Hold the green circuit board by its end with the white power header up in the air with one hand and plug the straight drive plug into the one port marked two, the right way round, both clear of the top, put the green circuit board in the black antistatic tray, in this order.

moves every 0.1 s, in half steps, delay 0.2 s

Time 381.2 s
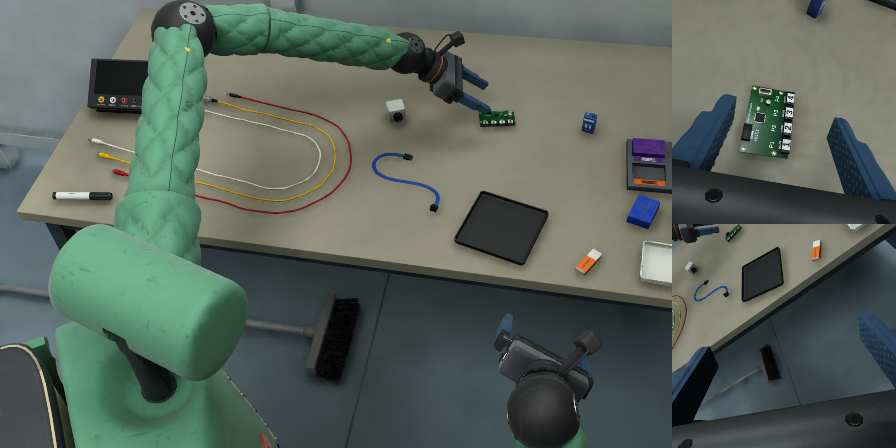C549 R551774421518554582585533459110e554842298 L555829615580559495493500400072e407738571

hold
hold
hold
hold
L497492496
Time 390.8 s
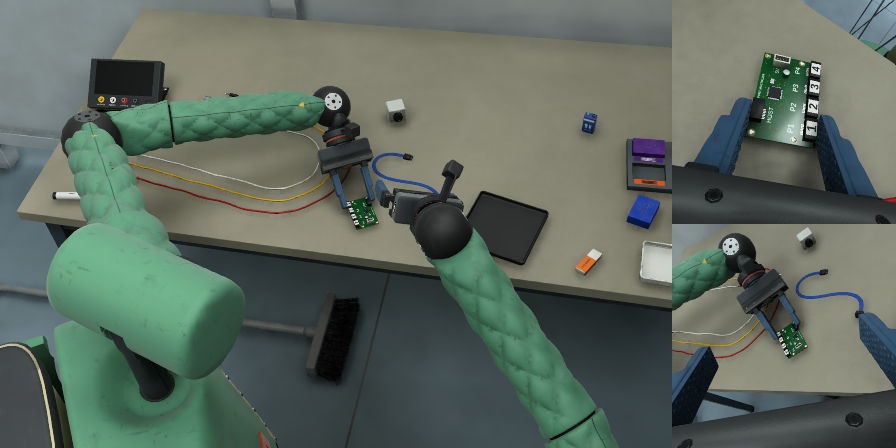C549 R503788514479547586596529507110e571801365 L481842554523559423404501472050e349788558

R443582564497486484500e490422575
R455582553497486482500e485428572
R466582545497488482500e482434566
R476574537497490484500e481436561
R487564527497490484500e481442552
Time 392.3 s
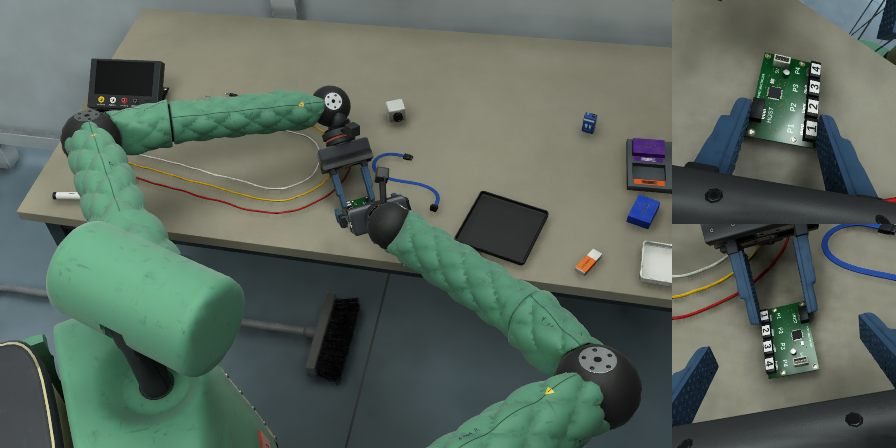C549 R485830542477559577596500528110e564768395 L481842554523559423404501472050e349789557

hold
hold
R497496494
R497494493
hold
hold
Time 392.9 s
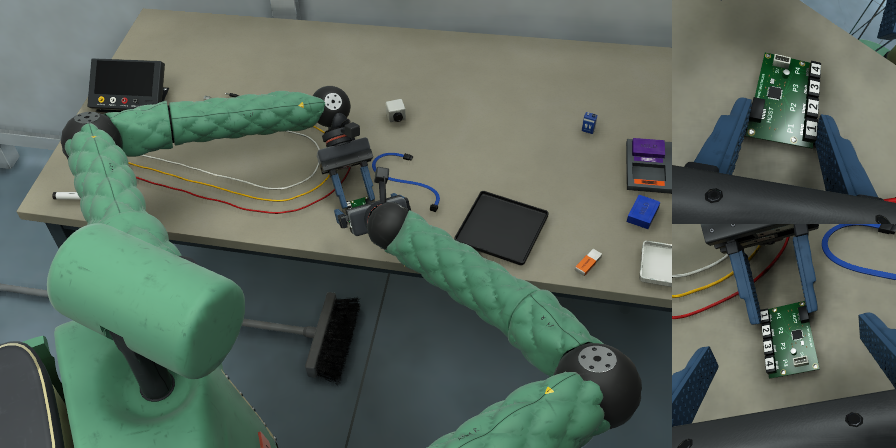C549 R485830541477559577596500529110e564768395 L481842554523559423404501472050e349789558

R498498498
L497496496500500500512
hold
hold
hold
R499496496500500500495 L500494498
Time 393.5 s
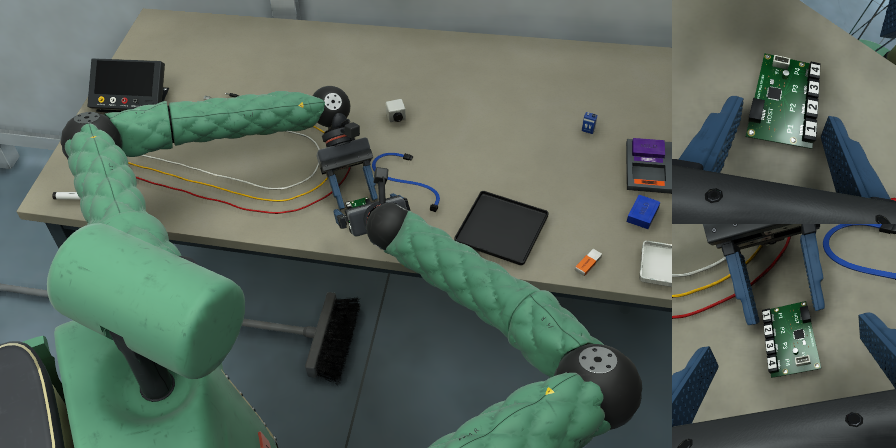C549 R485830541477559577596500529110e564768395 L481842554523559423404501472062e349789557

L500474502
R500498498500500500495 L500450508500498500500
R498498498 L508434519500488500500
R497496496502500500496 L518428531498474498500e500502498
R497496496 L528434541495468497500e498500498
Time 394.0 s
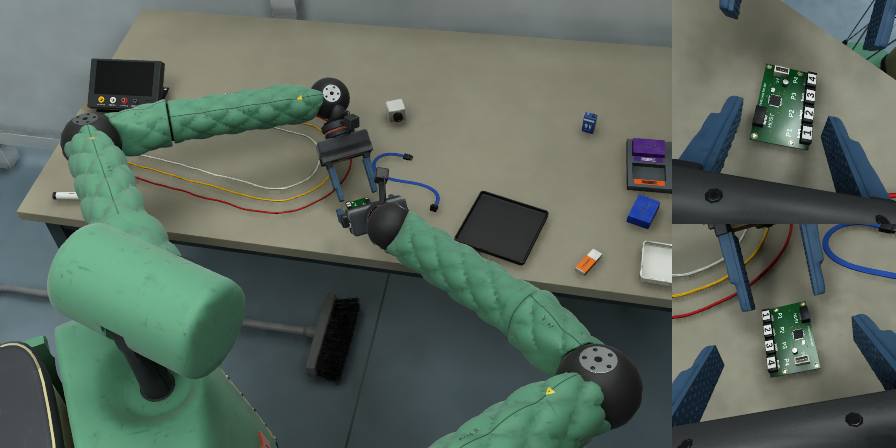C549 R485830541477559577596501529096e564768395 L482832558528559424406501466062e348790557

R499498496500500500495 L536444550495464497493e507500503
R500498498 L541460555497462496500e509494506
R500496498500500500495 L544470559497462496487
L543484557497464496500
R497496496500500500495 L546492559497462494494
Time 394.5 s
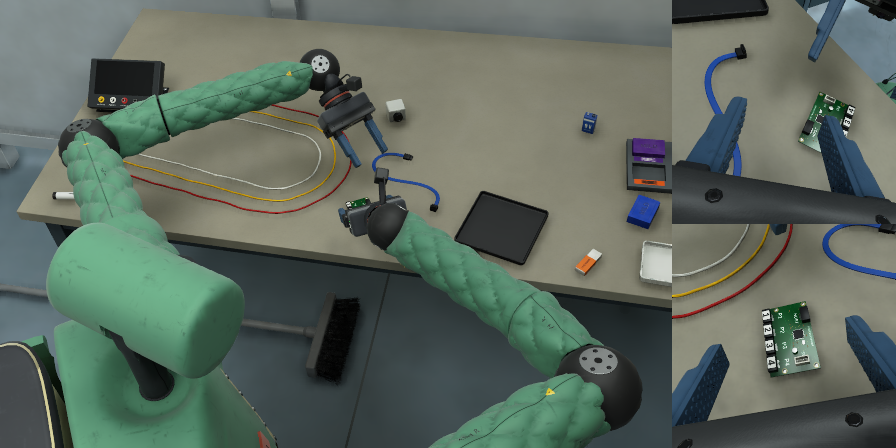C549 R485830541477559578596500529086e564768395 L492822571551556434420501440049e348791556

L543504553497462496500
R498498498500500498495 L542510551497462496493e512482510
L538518542497462496500
R499496496500500500496 L531524535497462496494
R499496496 L520526521497470496500
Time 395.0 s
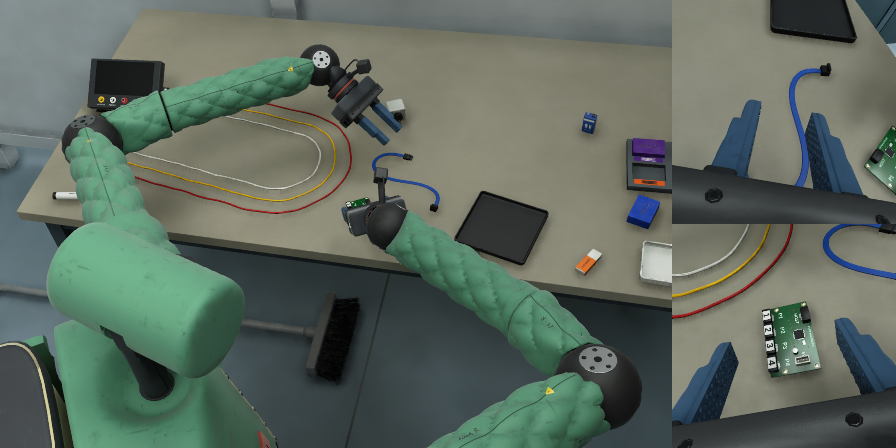C549 R485830541477559577596500529076e564768395 L504824586572552453445501416036e349790557

L514522508500478498500
L506514501500488498500
hold
hold
hold
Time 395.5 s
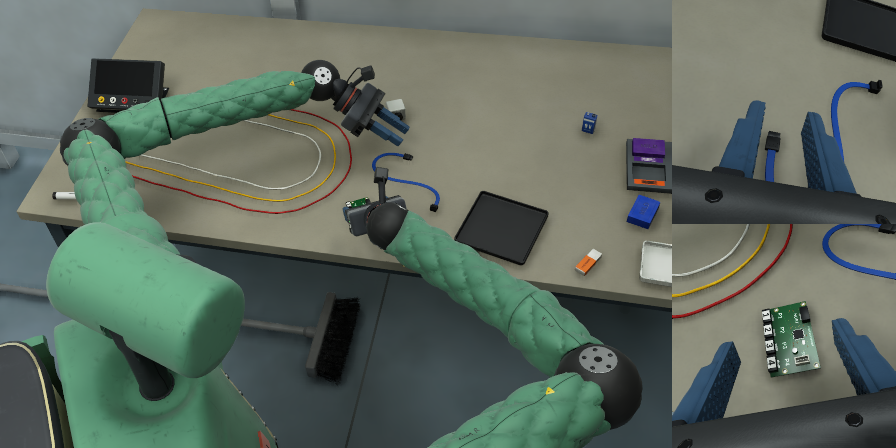C549 R485830541477559577596500528072e564768395 L507829589580550465460500408030e348792556

hold
hold
L497496494
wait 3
R495522507 L505520493500498500500
R492544514502500500500 L510544490
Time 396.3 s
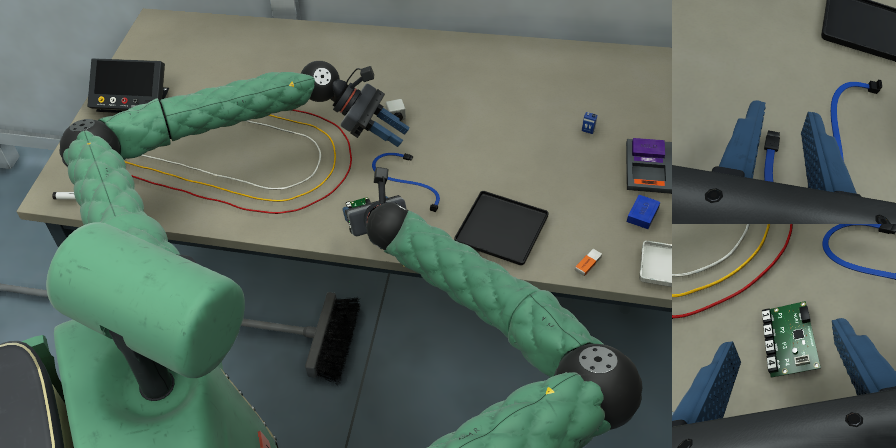C549 R485830541477559577596500528072e564768395 L507829589580550465460500408030e348792556

R492554514e482544522 L509550492
R497544507e485534517 L505542495e520494510
R498530500 L499528496e518496509
R499518496 L497516494
R499508496
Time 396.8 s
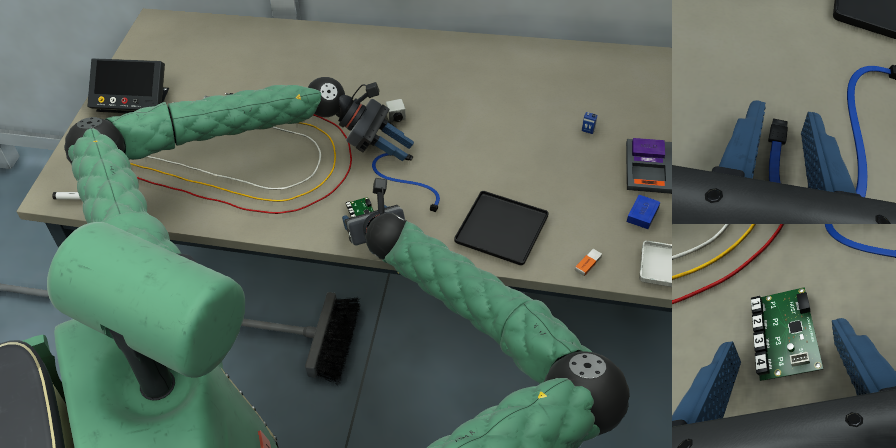C549 R484842544477559578596500529072e562778397 L509841588580550466461500408030e350792557

hold
L498496498
hold
hold
L497496496
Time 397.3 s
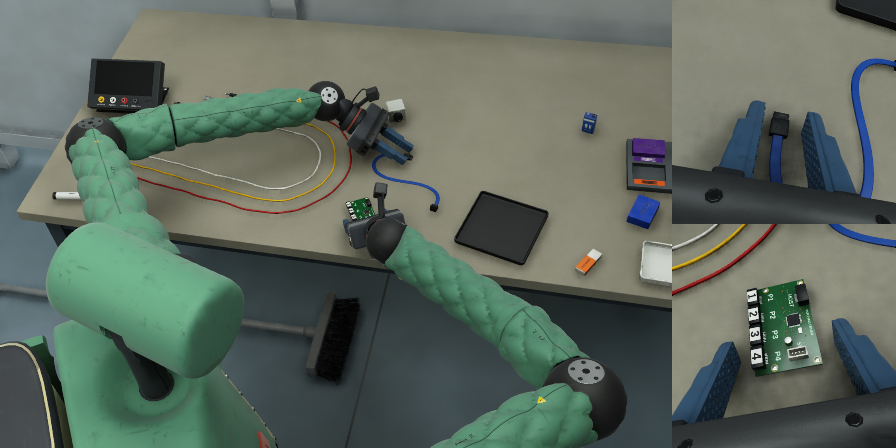C549 R484843544477558578596500529072e562780397 L509842588580550466461500408030e350792557

R498500498500500498460 L497498496500500500470
R498500498500500498460
R498500498500500500460
R502500498500500500460
R502500498500500500490
R502500498500500500490
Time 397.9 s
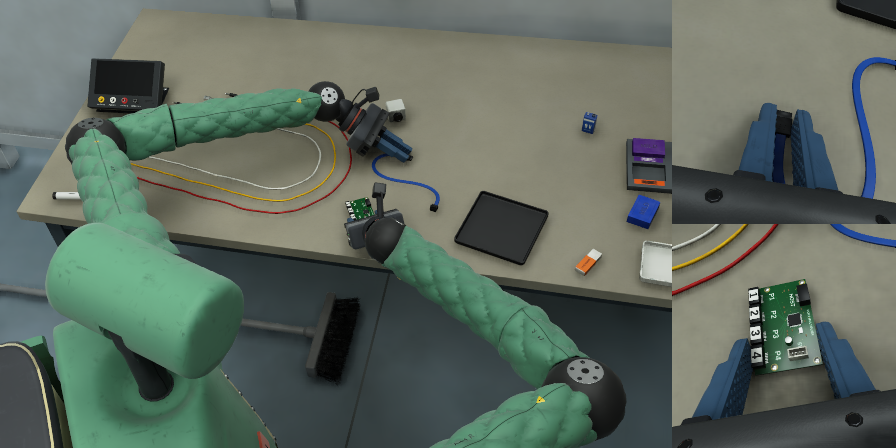C549 R484843544477558578596500529050e561780397 L509842588580550466461500408013e351792557

R502496498500500500490
R506482499 L497486496
R513464502500502500500 L496472499500498500500
R533448504500506500500e503452506 L495456505500494500500
R555442510500510500500e505444503 L492448514500492500500
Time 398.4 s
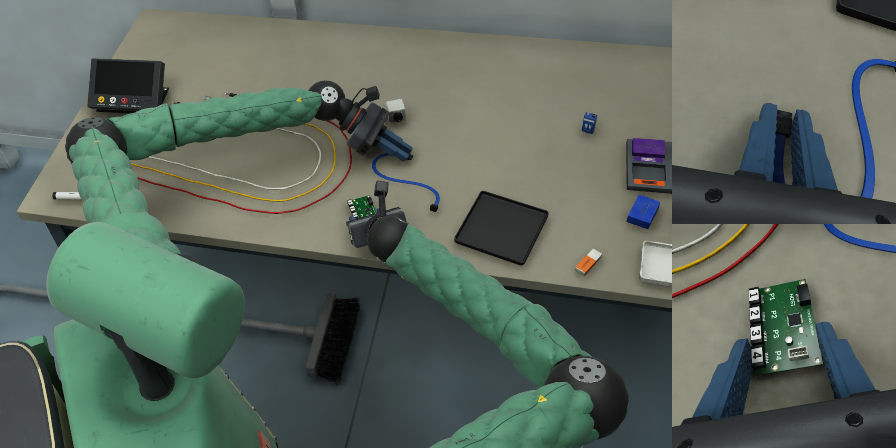C549 R486839545477558578596500528050e562777397 L509840588580550466461500408013e350792557

R576442516500512500500e506444499 L491444526500488500500
R590446522500514500500e504448499 L493444538500484500500
R599454526500514500500e502450500 L500448543500480500500
R603460527500512498500e499454506 L511454539500478500500
R605464529502512498500e494458509 L532462518502478500500
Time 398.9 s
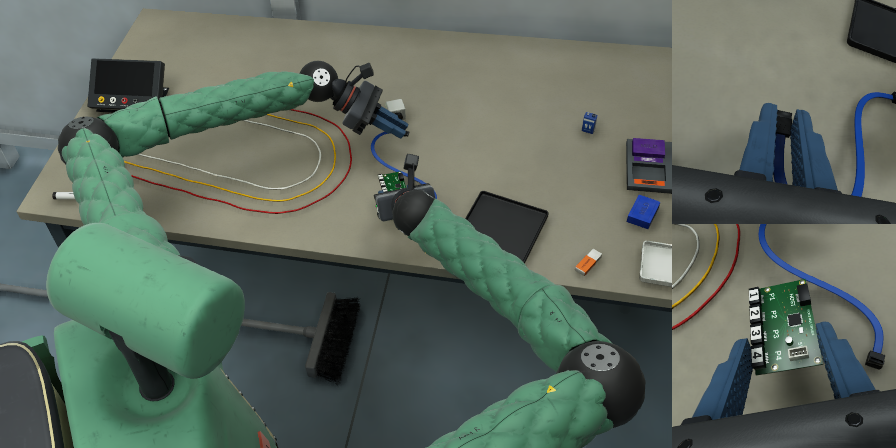C549 R506826550486559580598500518050e565763394 L508827597583550476473500404013e347789556

R602468532502512500500 L548470495502480500500
R602472536500512500500 L554476473500484500500
R601474540500512500500e480478532 L554478463500488500500
R594480547500514500500e473488540 L551484458500492500500
R586484557502516500500e465506553 L549484456500494500500
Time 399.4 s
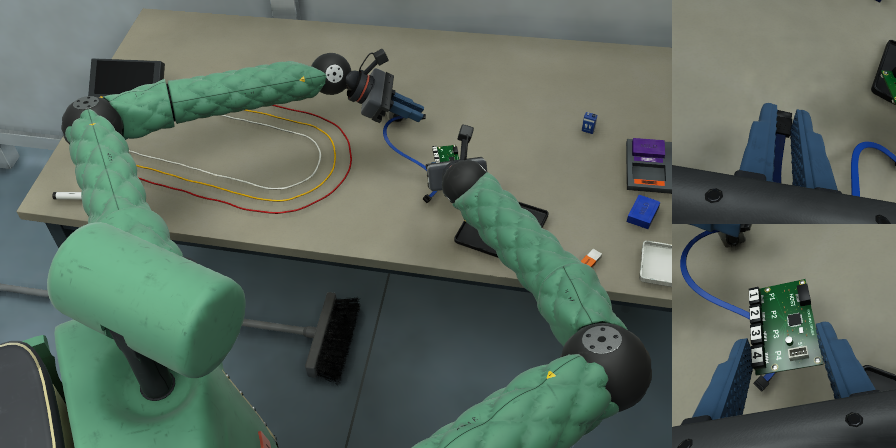C549 R534819560494559581600500507050e564753395 L520821596586550490489500401013e353778561

R557496565502518498500 L544486455500496500500
R524506565500518498500 L535488461500496500500
R495510550500512498500 L524488467
R480508532 L516490475
R484504511502502500500 L507492482
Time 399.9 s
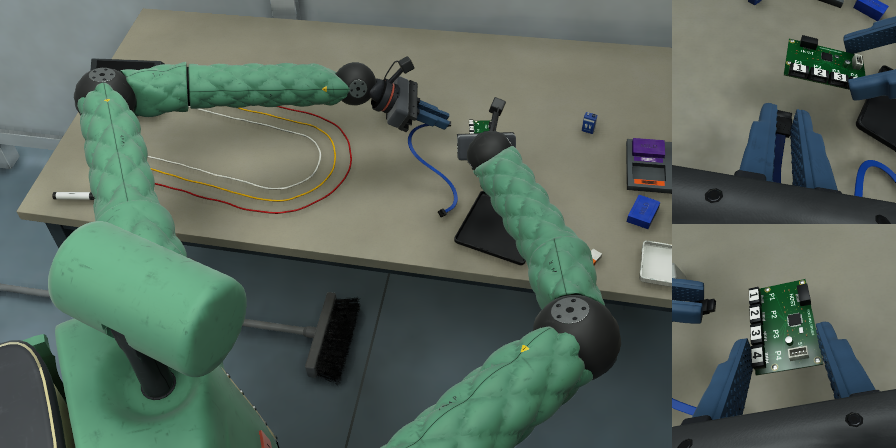C549 R547819576505559581600500494050e555755409 L532819587586550494493500400013e362766566

R490500500
hold
hold
hold
hold
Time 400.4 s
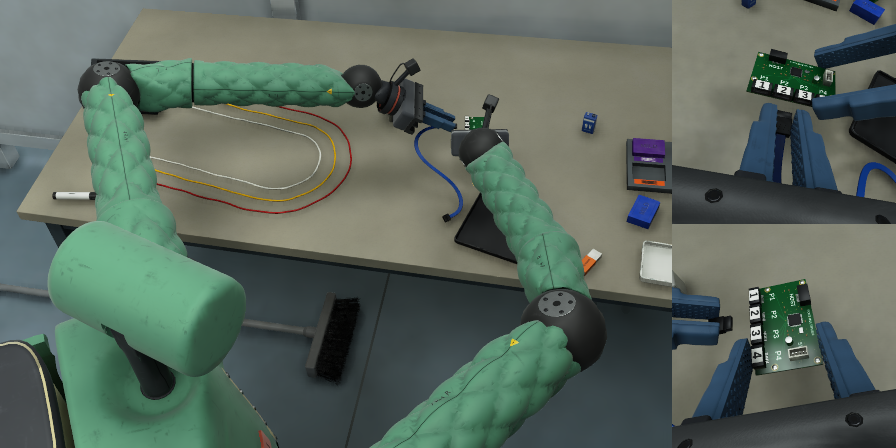C549 R545820578506558581600500493050e553756410 L533818586586550494493500400013e363765566

L503494495
L512494498
hold
hold
L495494493
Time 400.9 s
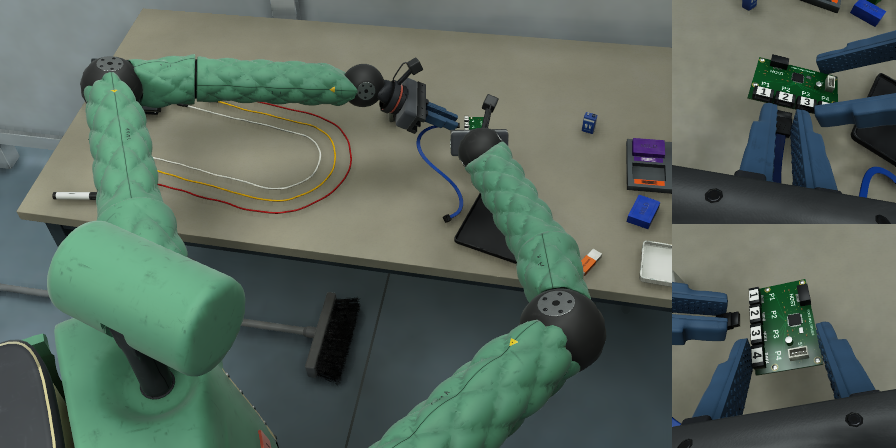C549 R545820578505558581600500493050e553756410 L535819586586550494493500400013e366762567

hold
L497494493
L500494492
L504496491
L506494491
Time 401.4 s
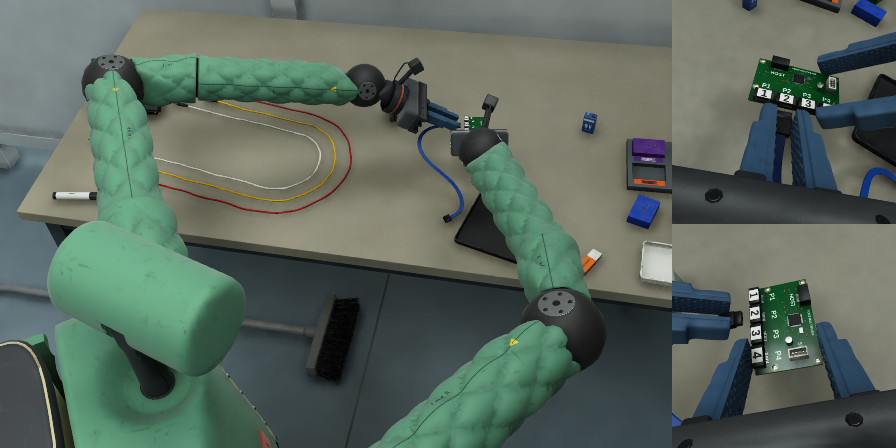C549 R545820578506558581600500493050e553756410 L536819586586550494493500400013e366761567

L507494493500502500500
L505494493
L504494491500502500500
L506492491502502500500
L508492490502504500500
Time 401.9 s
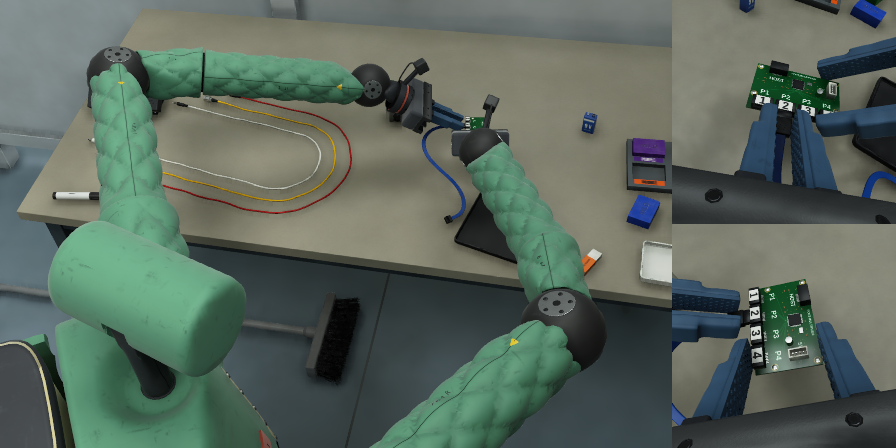C549 R546820578506559581600500492050e553756410 L538819586586550493492500400013e370757568

L508492490500504500500
L506492491
L506492491500502500500
L506492491
L506492491
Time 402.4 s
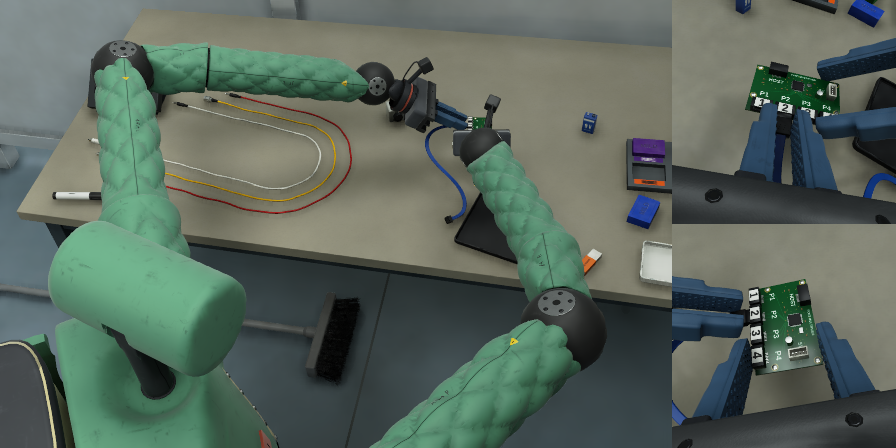C549 R547820578508559581600499491050e553756410 L540819586586551491490500401013e372755569

L506492491502502498500
L506492491
L508492490500502498500
L508492490
L506492489
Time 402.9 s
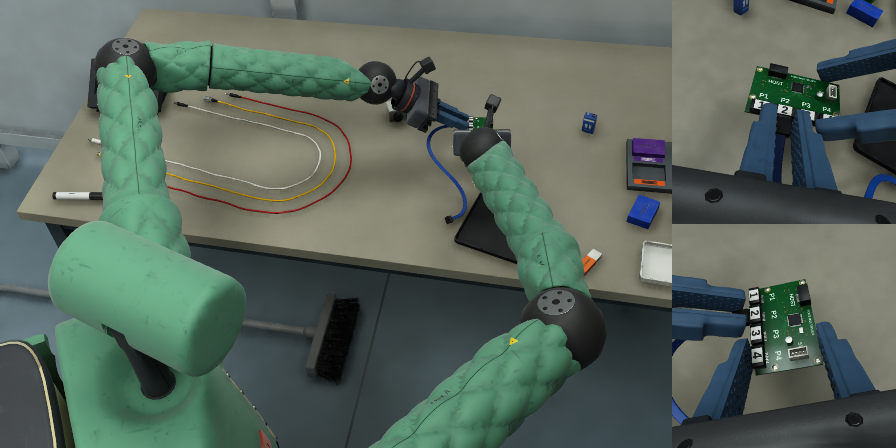C549 R547820578509559580600499490050e553756410 L541819586586551490488500401013e374754569

L508490490
L508490490
R497496494500500500500 L495492493500500500500
L492492491
hold
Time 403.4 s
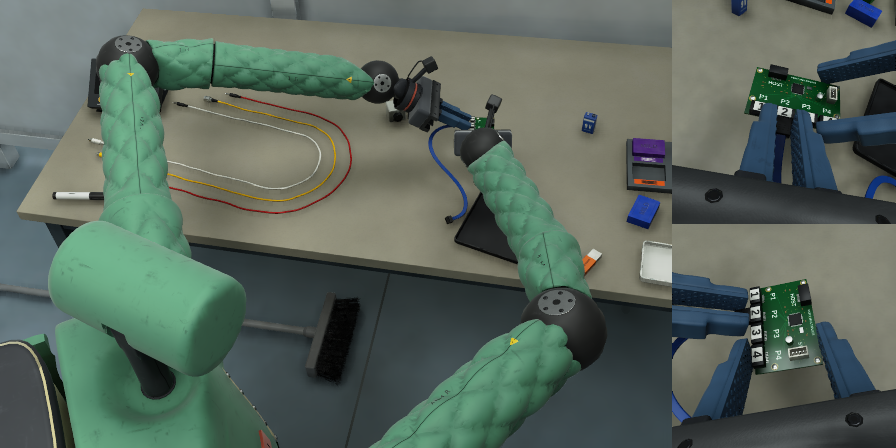C549 R547820578509559580599498490050e553755410 L541819586585551490488500401013e374753569

R497498496
hold
hold
L491492494
L486492492500502498500
L486492492
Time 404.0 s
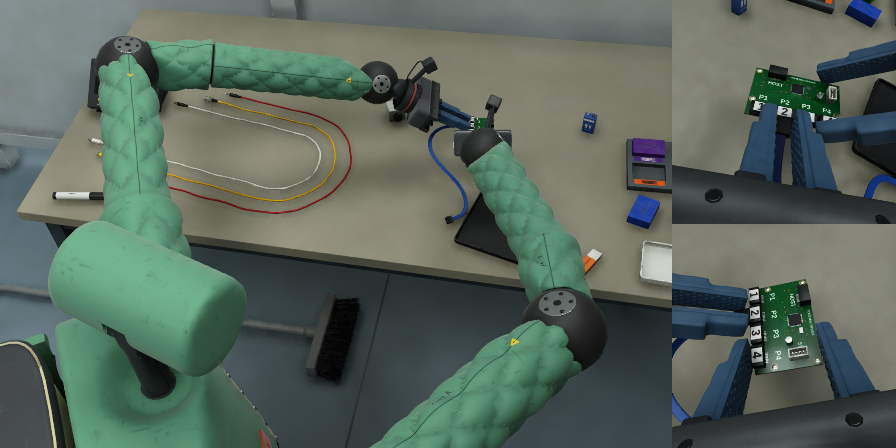C549 R547820578509559580600499490050e554756410 L541819586586551490488500401013e374754569

hold
hold
L495492493500500500500
R504496497
hold
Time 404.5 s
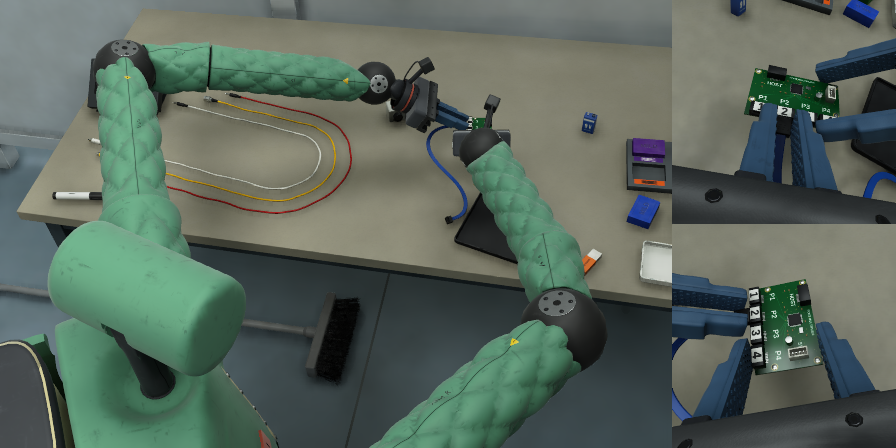C549 R547820578508559580600499491050e554756410 L541819586586550489488500401013e373755569

hold
L493492493500500500510
L495492493500500500508
hold
hold
hold
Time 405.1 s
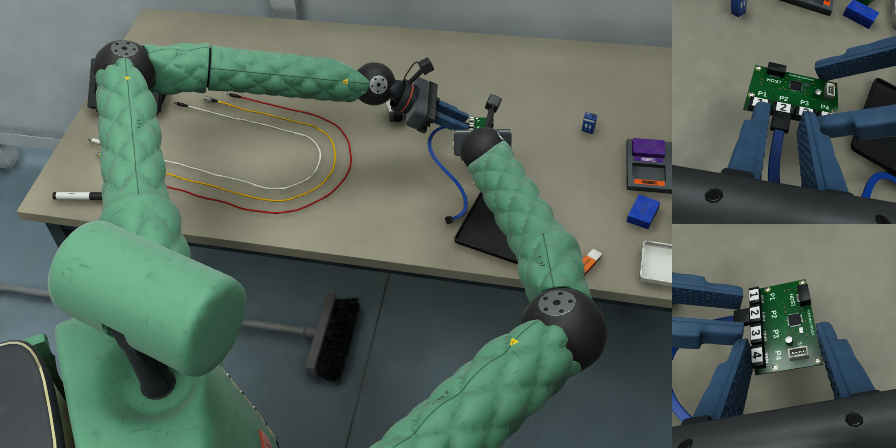C549 R547820578509559580600499490050e553756410 L540819586586549489488500401021e373755569

L491482494500500502500
L487468494
L477450496
R497496494 L465438498
R497496484502506500500 L449426501
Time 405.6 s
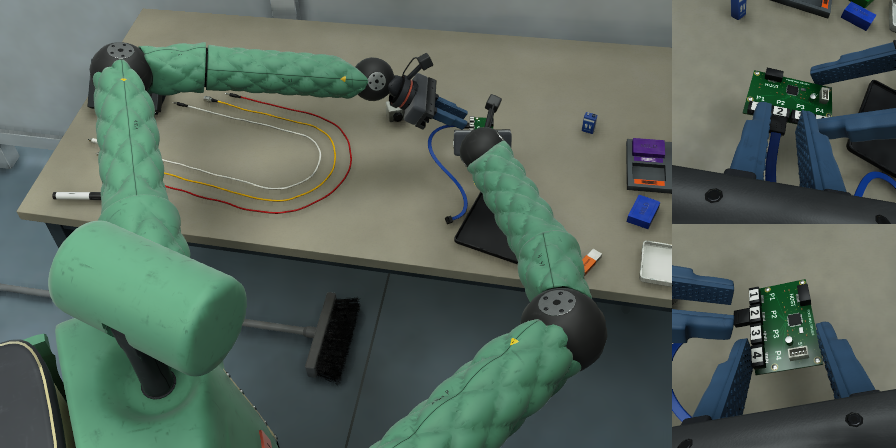C549 R547820578509559580600499490050e553756410 L539814586586550489488500401021e369758568

R499500472500512500500 L435422502
R502504455500520500500 L435428502
R505506440500528500500 L445442500
R507506428500532500500e521526474 L471466497
R507508421500534500500e521522472 L489486496
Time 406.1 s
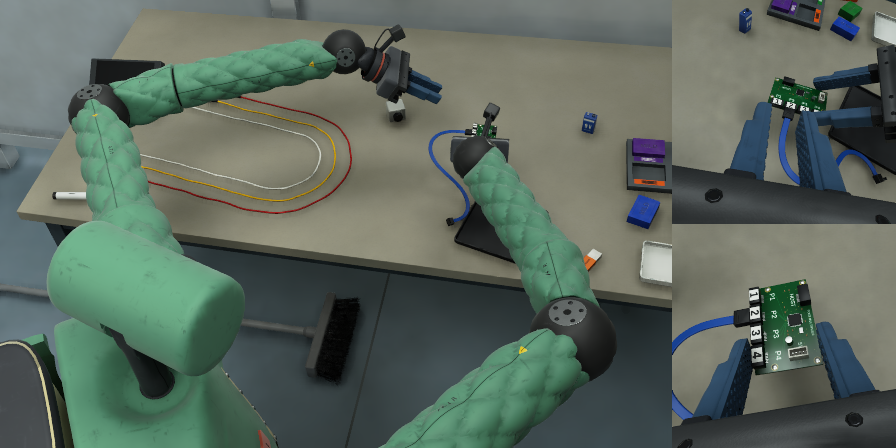C549 R548821570520559579597499476050e558758404 L524797587586550490488500401021e354778562

R506508422500536500500e516524475 Le509482506
R504510422500536500500e514524477
R502510424500536500500e509522484 L498494498502500500500
R502516426500538500500e504520491
R504516434500538500500
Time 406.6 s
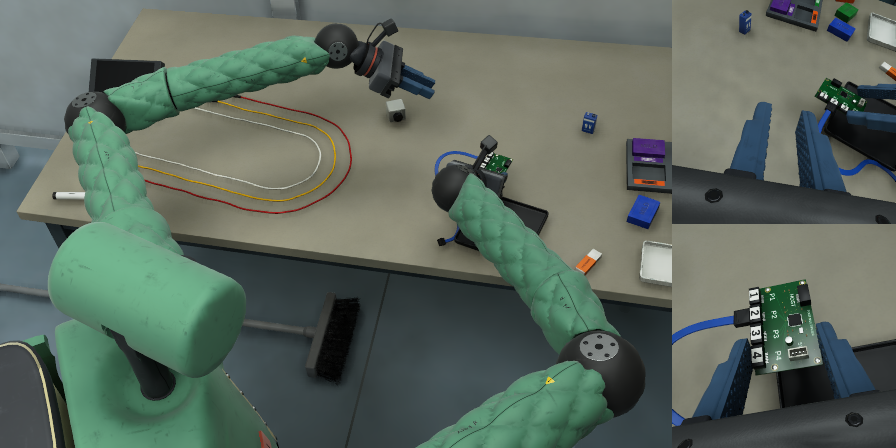C549 R550824549544558568585499447050e565762394 L523795588586550490488500401021e353779561

R505520438500536500500 L497498496
R504522446500536500500
R504524455498536500500
R502524469498530500500
R501522482500522500500e482522526
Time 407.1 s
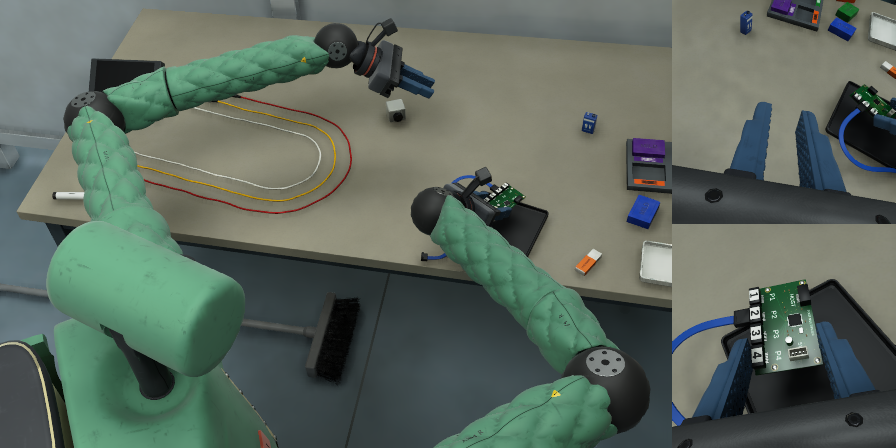C549 R551830534563558551563500422050e565767393 L523795588586550490488500401021e353778561

R500516490500512500500 L499496494
hold
R497498496
hold
hold
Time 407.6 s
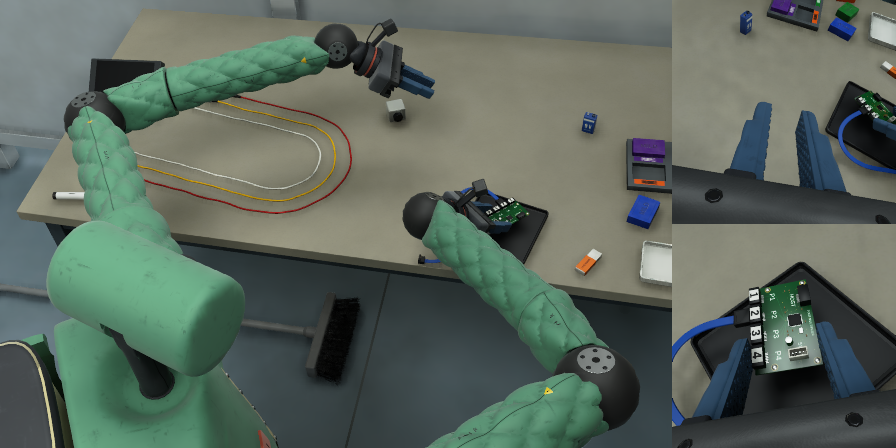C549 R552834532568559544554500416050e564770395 L523795588586550490488500401021e353779561

hold
hold
R500496500
hold
hold
hold
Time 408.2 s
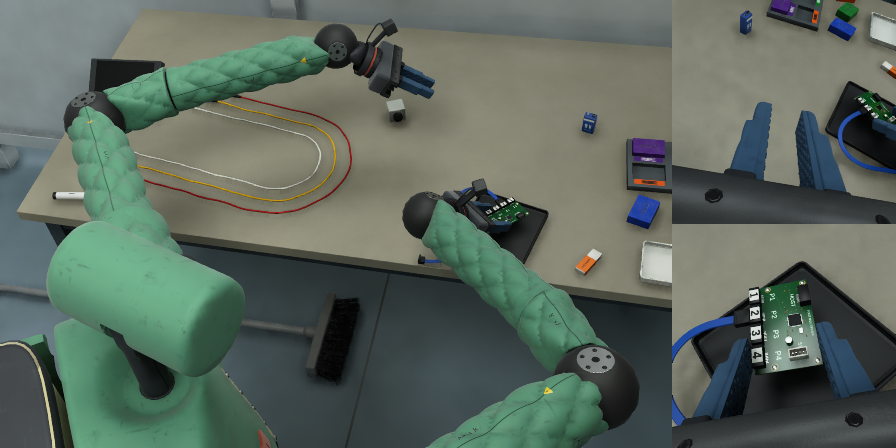C549 R552834532568559544554500416050e564770396 L523795588586550490488500401021e353779561

R499512494
R499528492
R499532492502500498500
R499524494
R499514496
R500508498
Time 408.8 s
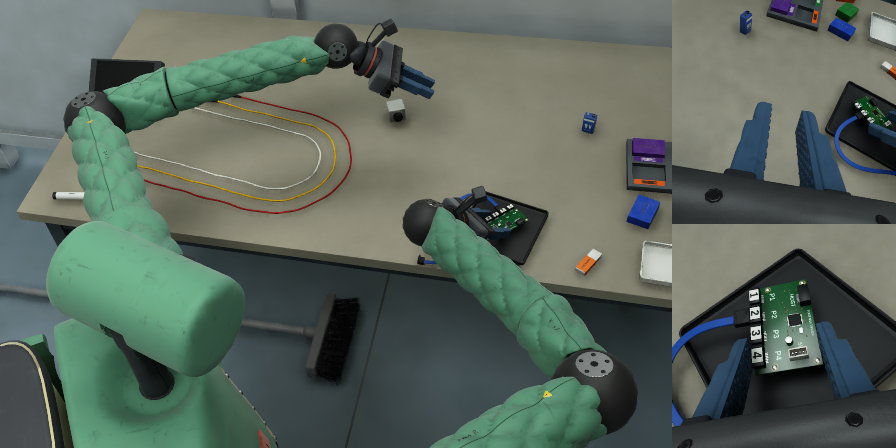C549 R552840531569558544554500416050e563774395 L523795588586550490488500401021e353779561

hold
hold
hold
R498500498500500502512
hold
hold
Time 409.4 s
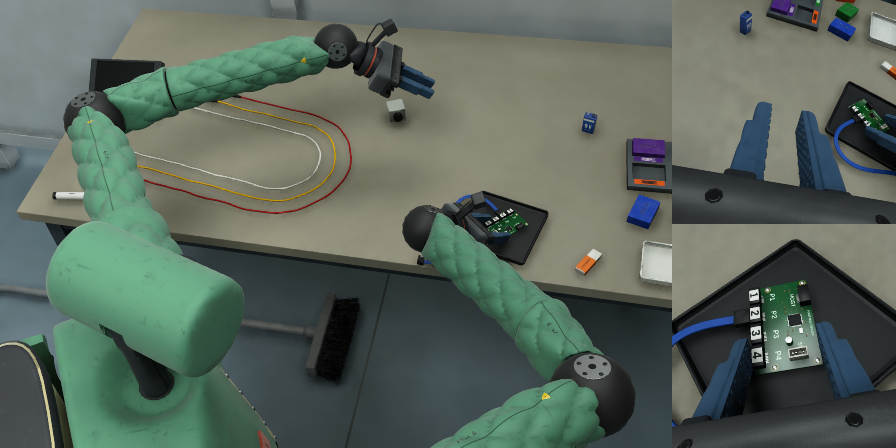C549 R552842531569558544554499416050e563774396 L523795588586550490488500401021e353778561

R500500498500500500500
R499494496
R495482495
R490464492e498480509
R483446485
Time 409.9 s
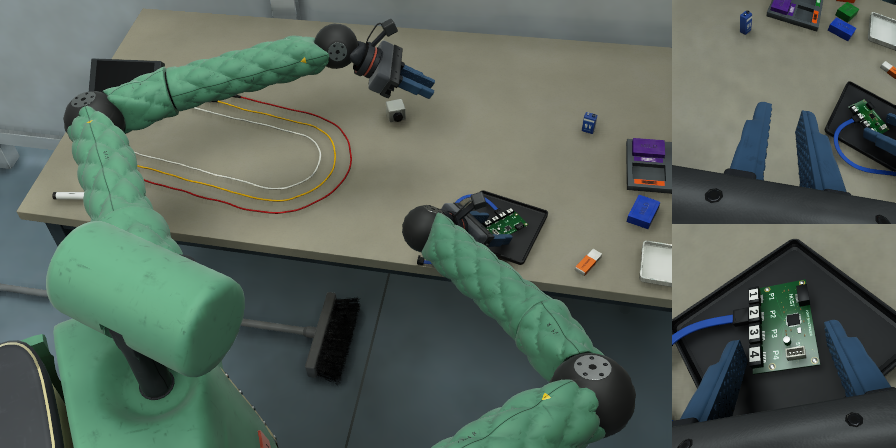C549 R551841531569558544554500416062e563774395 L523795588586550490488500401021e353779561

R472432479
R460424473
R458428471
R463442475
R474462481
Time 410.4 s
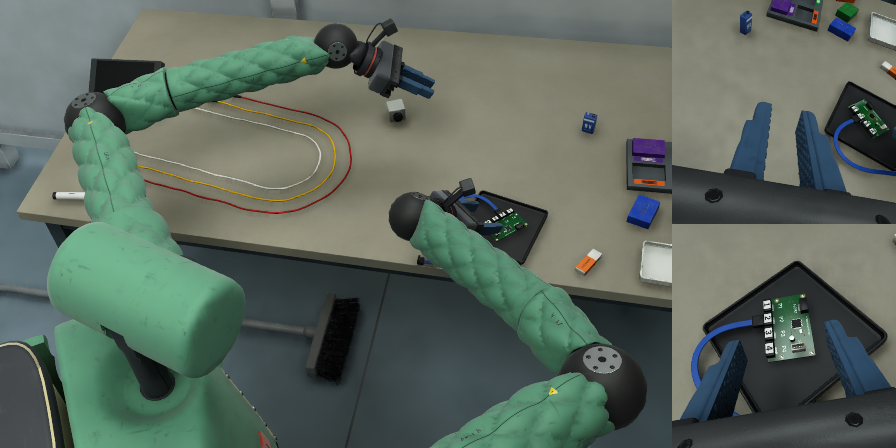C549 R543824526569558544554500416062e565764393 L522795588586550490488500401021e353779561

R488480490
hold
hold
R497498496
hold
hold
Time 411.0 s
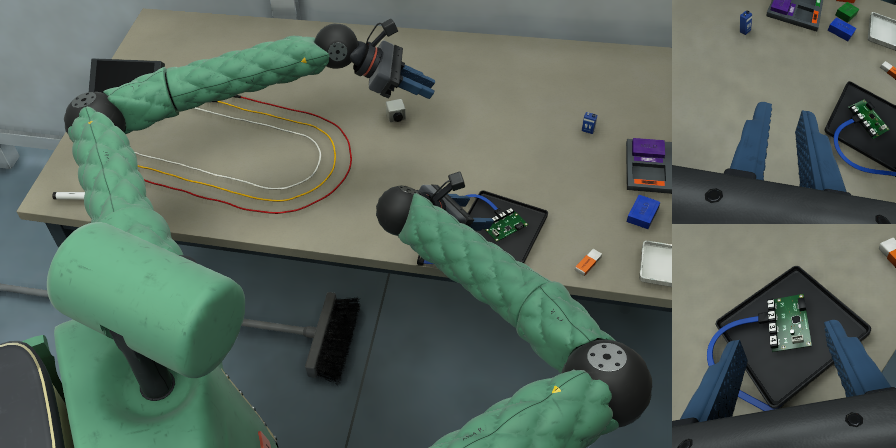C549 R540820524569558544554500416062e566762393 L523795588586550490488500401021e353779561

R497496496
hold
hold
hold
hold
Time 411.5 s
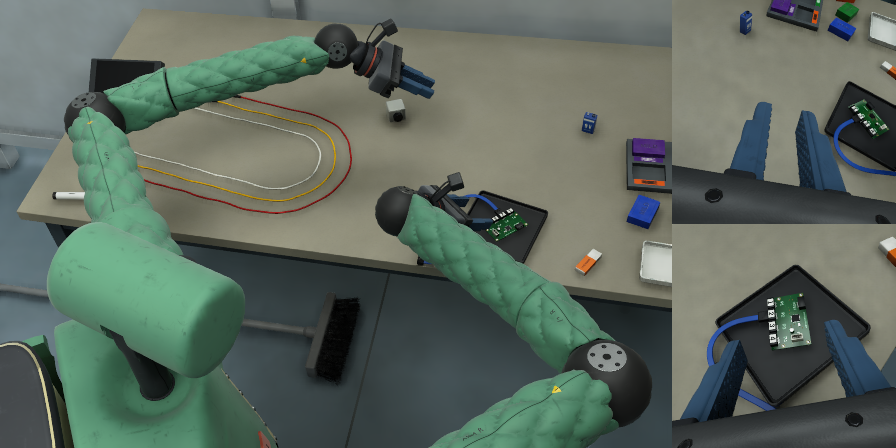C549 R540819523569558544554500416062e566762393 L523795588586550490488500401021e353779561

hold
hold
hold
hold
hold
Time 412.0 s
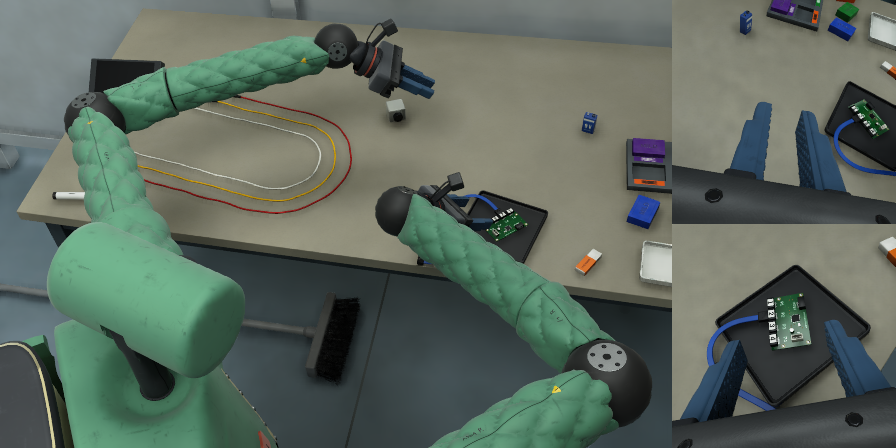C549 R540819524569558544554500416062e566762393 L523795588586550490488500401021e353779561

done
